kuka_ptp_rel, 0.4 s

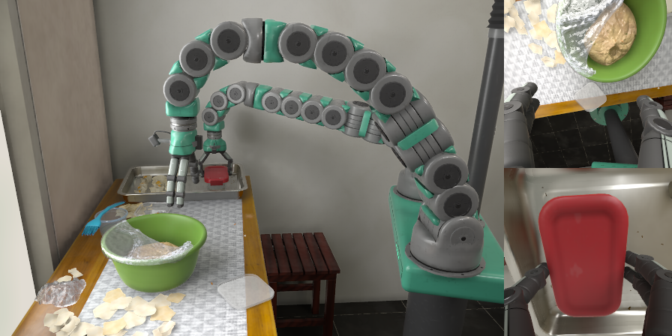R joints 19 27 -6 0 2 33 -25, 829 -345 71, 0 0 -100, 95 32 0, 93, tips 0 -58 146, 12 52 147, -12 53 147. L joints 12 13 0 13 -1 30 80, 672 355 283, 2 0 -100, 4 -100 0, 126, tips 0 75 145, 12 -74 147, -12 -74 147. Camera 298 1255 666, 22 -92 -32, -97 -23 0

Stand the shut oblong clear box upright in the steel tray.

R: PTP_REL {A1 -0.02, A2 0.00, A3 0.01, A4 -0.05, A5 -0.01, A6 0.06, A7 0.00}
R: GRIP(99.6)
R: SET_thumb({thumb_x 0.0, thumb_y -4.7, thumb_z -0.3})
R: SET_index({index_x 0.0, index_y 4.4, index_z -0.2})
R: SET_middle({middle_x 0.0, middle_y 4.4, middle_z -0.1})
L: PTP_REL {A1 1.44, A2 -3.82, A3 -1.51, A4 6.98, A5 1.47, A6 -7.61, A7 12.08}
